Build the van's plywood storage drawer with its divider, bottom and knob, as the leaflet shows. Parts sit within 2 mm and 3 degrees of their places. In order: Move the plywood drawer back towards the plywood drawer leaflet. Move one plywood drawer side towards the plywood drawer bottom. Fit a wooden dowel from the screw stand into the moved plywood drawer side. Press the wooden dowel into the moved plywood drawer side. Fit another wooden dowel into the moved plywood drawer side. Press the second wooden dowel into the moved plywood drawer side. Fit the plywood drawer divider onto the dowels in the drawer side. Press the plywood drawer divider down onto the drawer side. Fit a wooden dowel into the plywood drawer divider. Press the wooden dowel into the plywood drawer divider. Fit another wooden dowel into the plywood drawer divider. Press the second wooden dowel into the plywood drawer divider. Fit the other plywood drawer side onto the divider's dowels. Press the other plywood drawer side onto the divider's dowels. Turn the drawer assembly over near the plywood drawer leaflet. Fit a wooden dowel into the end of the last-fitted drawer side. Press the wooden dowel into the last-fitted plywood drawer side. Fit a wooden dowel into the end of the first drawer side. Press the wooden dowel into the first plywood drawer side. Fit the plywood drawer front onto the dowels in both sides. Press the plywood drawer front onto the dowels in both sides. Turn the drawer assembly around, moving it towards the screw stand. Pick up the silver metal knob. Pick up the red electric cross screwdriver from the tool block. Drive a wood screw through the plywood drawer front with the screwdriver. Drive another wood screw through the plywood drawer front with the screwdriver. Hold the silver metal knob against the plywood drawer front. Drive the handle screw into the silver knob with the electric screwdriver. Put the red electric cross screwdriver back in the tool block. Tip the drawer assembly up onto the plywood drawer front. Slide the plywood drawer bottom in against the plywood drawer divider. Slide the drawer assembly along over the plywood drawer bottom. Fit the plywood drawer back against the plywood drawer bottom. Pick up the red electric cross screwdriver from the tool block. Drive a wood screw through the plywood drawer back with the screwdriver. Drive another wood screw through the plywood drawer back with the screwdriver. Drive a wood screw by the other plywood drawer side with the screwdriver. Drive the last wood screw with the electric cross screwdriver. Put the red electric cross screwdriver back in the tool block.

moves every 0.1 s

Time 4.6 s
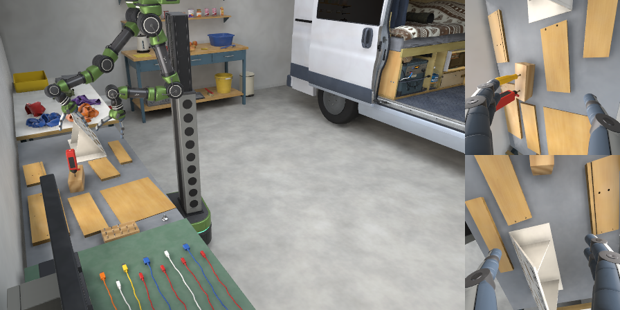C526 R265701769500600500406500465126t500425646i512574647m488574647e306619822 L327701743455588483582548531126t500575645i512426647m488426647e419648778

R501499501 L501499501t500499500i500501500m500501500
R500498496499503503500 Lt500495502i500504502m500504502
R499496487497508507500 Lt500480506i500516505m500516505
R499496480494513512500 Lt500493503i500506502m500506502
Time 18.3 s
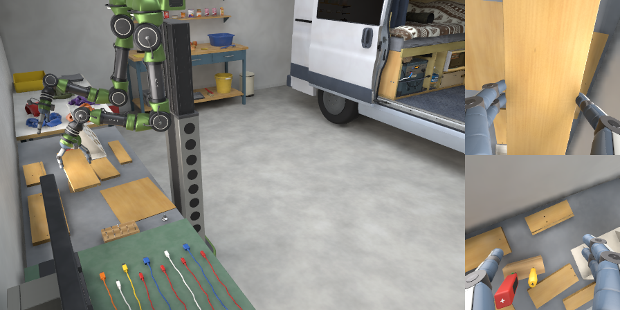C526 R249677713463593508482485597125t500428645i512570647m488570647e345649751 L320696635499600501416500446102t500559646i512439647m488439647e419651660

R500498501500502500500
hold
hold
hold
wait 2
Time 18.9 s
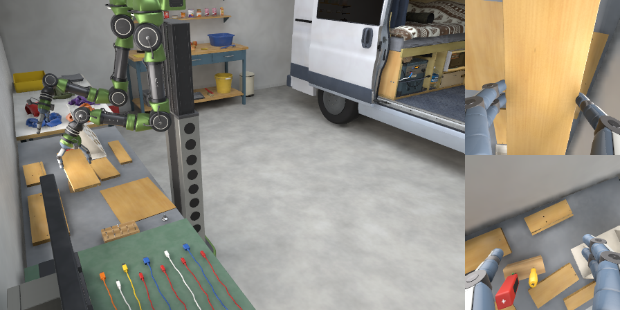C526 R249677713463593508483485597125t500428645i512570647m488570647e345649751 L320696635499600501416500446102t500559646i512439647m488439647e419651660

hold
R502499501
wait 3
L502499501
R501502501e499503500 L501502501e499503500
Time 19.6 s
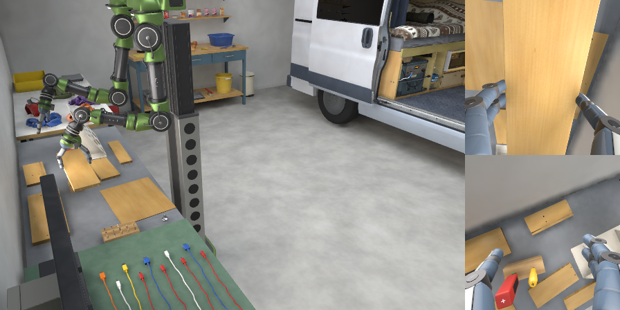C526 R249677713463593508483485597125t500428645i512570647m488570647e345649751 L320696635499600501416500446102t500559646i512439647m488439647e419651660

R501508501e499508500 L501507501e499508500
R502515501e499515500 L501513500e498516500
R501521500e499521500 L501519500e498522500
R501527500e500525500 L501526500e499525500
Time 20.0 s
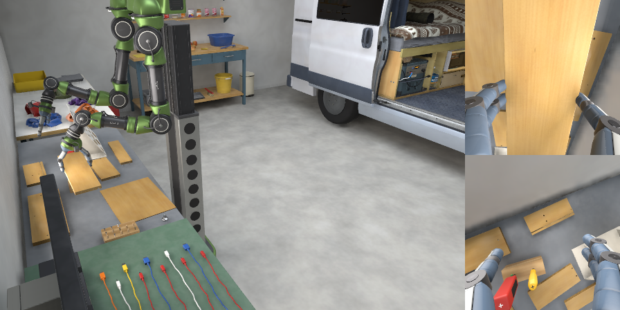C526 R249682713463593508483485597125t500428645i512570647m488570647e345654751 L320700635499600501416500446102t500559646i512439647m488439647e419655660

R501530500e501526500 L501530500e499526500
R502529500e501526500 L501528500e499526500
R502526501e500526500 L502525500e499526500
R501524501e499526500 L502524501e499526500
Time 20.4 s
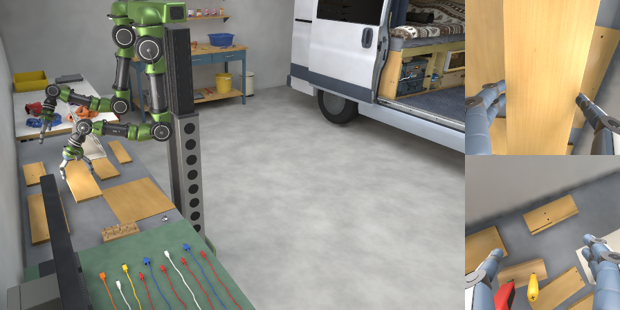C526 R249692713463593508483485597125t500428645i512570647m488570647e345663751 L320711635499600501416500446102t500559646i512439647m488439647e419665660

R501524501e499526500 L501524501e499526500
R501525500e499525499 L501524501e498526500
R501525500e499525500 L501524500e498525500
R501524500e499525499 L501523500e498525500
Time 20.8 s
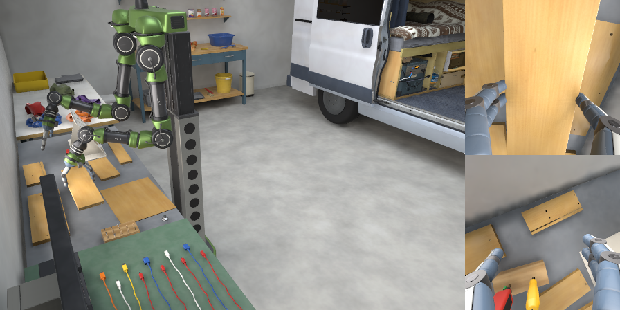C526 R249701713463593508483485597125t500428645i512570647m488570647e345672751 L320720635499600501416500446102t500559646i512439647m488439647e419674660

R501523500e499525500 L501523500e498525500
R501524500e499525500 L501523500e498525500
R501524500e499525500 L501523500e498525500
R501524501e499525500 L501523500e498525500
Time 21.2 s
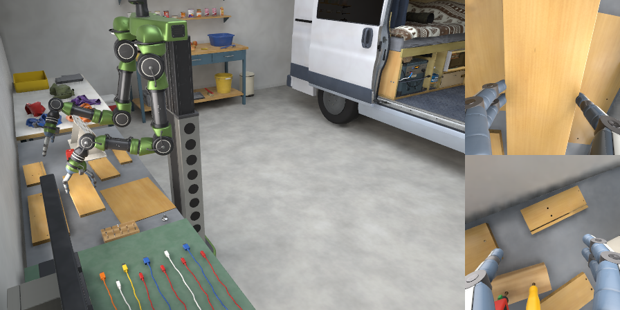C526 R249710713463593508483485597125t500428645i512570647m488570647e345681751 L320729635499600501416500446102t500559646i512439647m488439647e419683660

R501524501e499525500 L501522501e498525500
R501524501e499525500 L501523501e498525500
R501522500e499525499 L501521501e498525500
R501518500e497525499 L501517500e498525500
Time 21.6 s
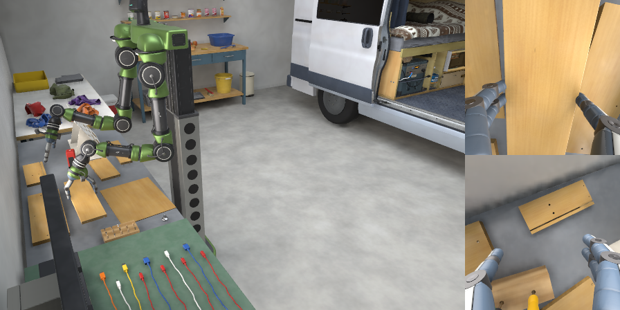C526 R249719713463593508483485597125t500428645i512570647m488570647e345690751 L320738635499600501416500446102t500559646i512439647m488439647e419691660

R501511500e497517499 L501510500e498518500
hold
hold
hold
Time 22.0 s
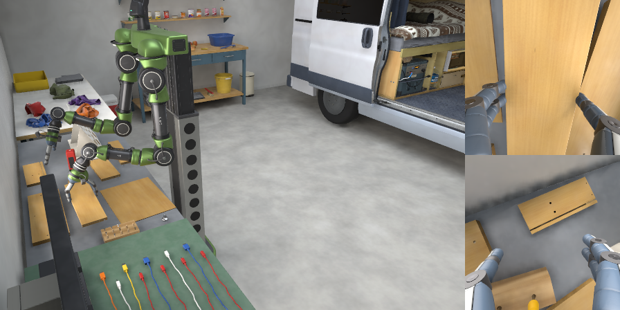C526 R249722713463593508483485597125t500428645i512570647m488570647e345694751 L320741635499600501416500446102t500559646i512439647m488439647e419696660

R495504504499506499500
R487509507497513497500
R477515511495521495500
R469518514493528494500
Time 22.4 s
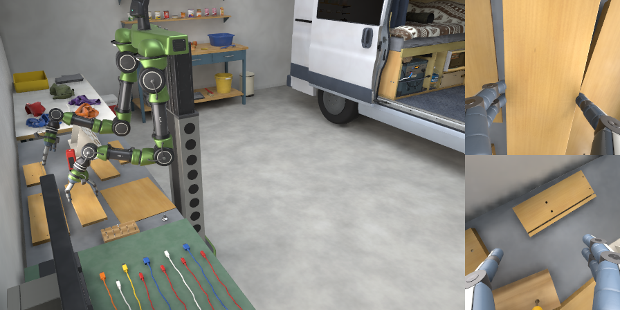C526 R245725715468594510496488599125t500428645i512570647m488570647e342694751 L320741635499600501416500446102t500559646i512439647m488439647e419696660

R465521517492532493500
R464522518491534493500
R464522519491534493500
R464522518491534493500
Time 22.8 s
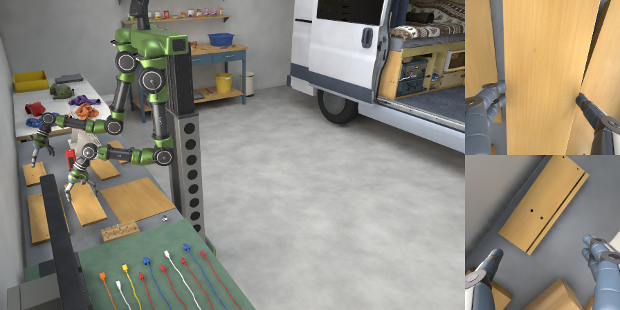C526 R232733721481598511534496594125t500428645i512570647m488570647e332691750 L320741635499600501416500446102t500559646i512439647m488439647e419696660

R464522518492534493500
R464522518492534494500
R465521518492533494500
R468520517493530494500
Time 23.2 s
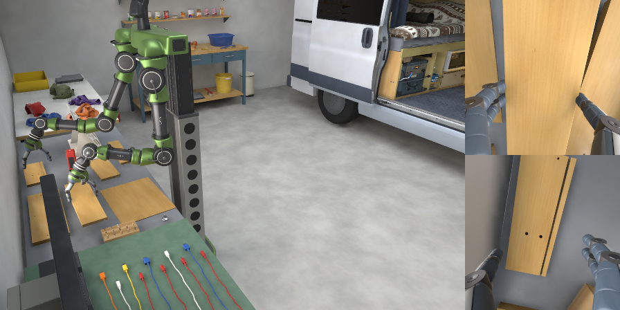C526 R220741727494600506569500572125t500428645i512570647m488570647e321686750 L320741635499600501416500446102t500559646i512439647m488439647e419696660

R475515513494524495500
R483511509496517497500
R491505505498510499500
R497502502499505500500
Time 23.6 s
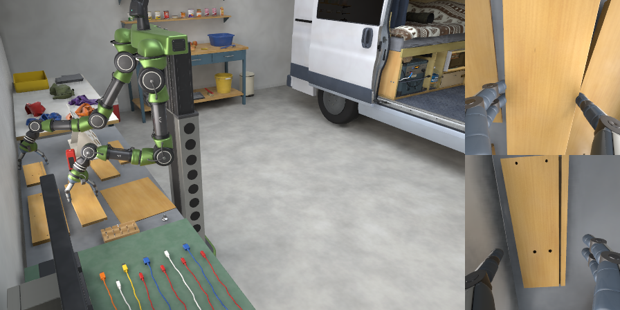C526 R212746731500600501585499553125t500428645i512570647m488570647e313682750 L320741635499600501416500446102t500559646i512439647m488439647e419696660

hold
hold
hold
R500510500
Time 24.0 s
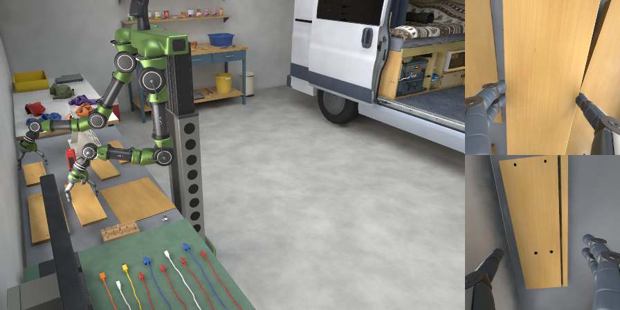C526 R212746731500600500586500552125t500428645i512570647m488570647e313682750 L320741635499600501416500446102t500559646i512439647m488439647e419696660

R500520501
R500525501
R500523500
R501520500
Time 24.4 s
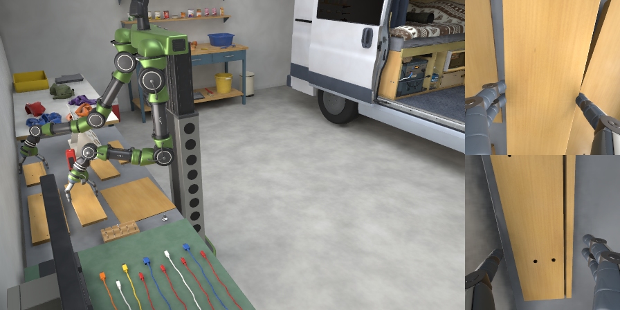C526 R211754731500600500585500552125t500428645i512570647m488570647e311681750 L320741635499600501416500446102t500559646i512439647m488439647e419696660

R501516500
R501510500
R501504500
hold
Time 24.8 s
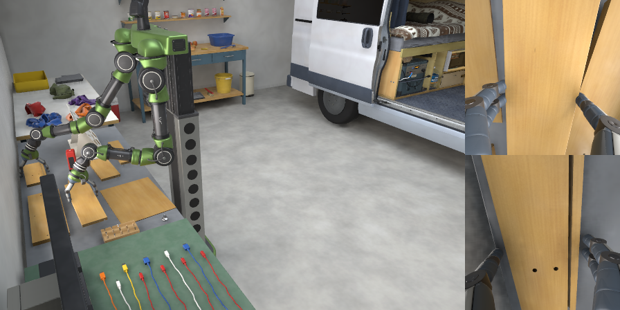C526 R211758731500600500585500552125t500428645i512570647m488570647e309680750 L320741635499600501416500446102t500559646i512439647m488439647e419696660

hold
Rt500505500i500496500m500496500
hold
Rt500505500i500496500m500496500
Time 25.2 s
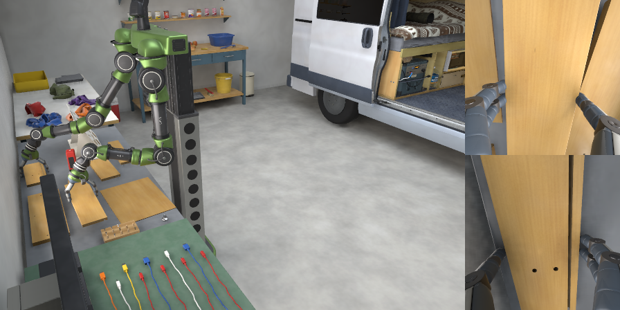C526 R211758731500600500585500552117t500433645i512566647m488566647e310680750 L320741635499600501416500446102t500559646i512439647m488439647e419696660

Rt500505500i500496500m500496500
Rt500505500i500496500m500496500
Rt500505500i500496500m500496500
Rt500501500i500496500m500496500
Rt500499500i500500499
Rt500520502i500487502m500487502
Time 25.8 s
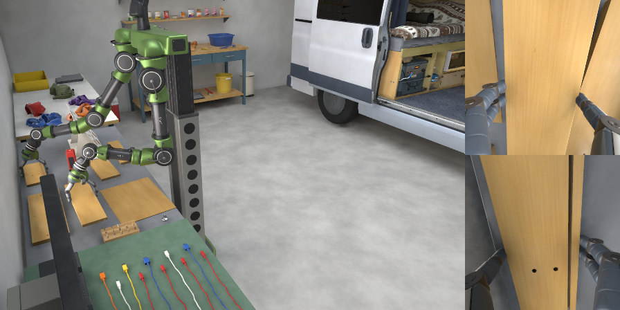C526 R211758731500600500585500552108t500436645i512562647m488561647e310680750 L320741635499600501416500446102t500559646i512439647m488439647e419696660

Rt500542498i500471501m500471501
R501498500t500557490i500457498m500457498 L501497499
R501492500t500555491i500456498 L500492493499498499500
R501484500t500555490i500454497m500454497 L498485484499496499500
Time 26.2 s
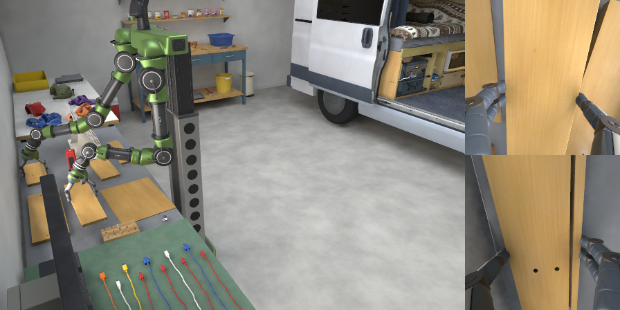C526 R211758731500600500585500552102t500442645i512561647m488561647e310680750 L320740634500600500416500445102t500559646i512439647m488439647e419696660

R501472500 L496475472499494499500
R502461500 L494468462500492499500
R505449502 L493461454500491499500
R509440504 L492457449499490498500
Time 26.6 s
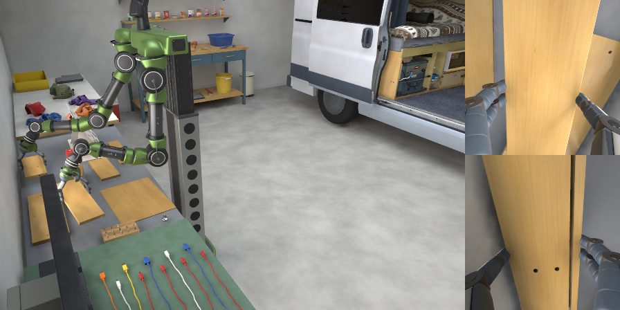C526 R212744731500600500585500552102t500442645i512561647m488561647e313682751 L317729620501600501422501437102t500559646i512439647m488439647e411696658

R512432506 L492455447499490498500
R515428508 L492455447499490498500
R516426508 L493459452499490498500
R516425509 L494464458499491499500
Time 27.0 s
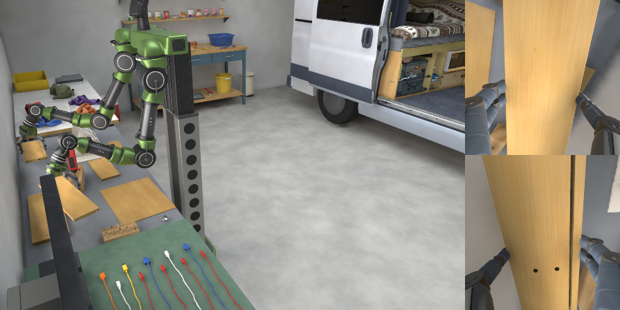C526 R217719734499600500585501552102t500442645i512561647m488561647e316684752 L314714602503600501430503428102t500559646i512439647m488439647e397694651

R516425509 L496472468499493499500
R516425509 L497480477499495499500
R516425509 L499488488
R516425508 L500493495
